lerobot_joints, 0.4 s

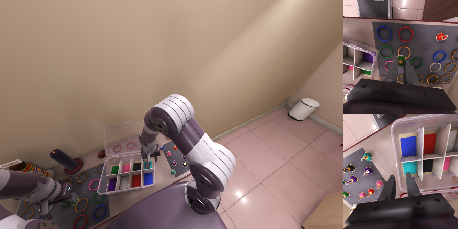R joints -24 7 35 113 1 24 36, 333 -66 956, 1 1 -100, 24 97 2, 30. L joints 28 12 17 127 -2 24 -34, 307 327 979, -1 1 -100, 14 99 1, 19. Torso joints 735. Base. Camera 15 -35 1615, 64 -32 -70, -44 -90 0
{"right_j1.pos": -23.7, "right_j2.pos": 6.6, "right_j3.pos": 35.3, "right_j4.pos": 113.4, "right_j5.pos": 1.2, "right_j6.pos": 23.7, "right_j7.pos": 36.5, "right_grip.pos": 32, "left_j1.pos": 28.4, "left_j2.pos": 11.7, "left_j3.pos": 17.5, "left_j4.pos": 126.7, "left_j5.pos": -2.2, "left_j6.pos": 24.3, "left_j7.pos": -34.3, "left_grip.pos": 21, "t1.pos": 735.5, "forward.pos": 0.0, "left.pos": 0.0, "turn_left.pos": 0.0}

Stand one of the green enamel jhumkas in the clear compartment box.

{"right_j1.pos": -5.8, "right_j2.pos": 7.6, "right_j3.pos": 35.5, "right_j4.pos": 112.7, "right_j5.pos": 0.9, "right_j6.pos": 23.2, "right_j7.pos": 15.2, "right_grip.pos": 32, "left_j1.pos": 5.7, "left_j2.pos": 15.0, "left_j3.pos": 16.6, "left_j4.pos": 121.5, "left_j5.pos": -0.1, "left_j6.pos": 27.1, "left_j7.pos": -19.6, "left_grip.pos": 0, "t1.pos": 735.5, "forward.pos": 0.0, "left.pos": 0.0, "turn_left.pos": 0.0}
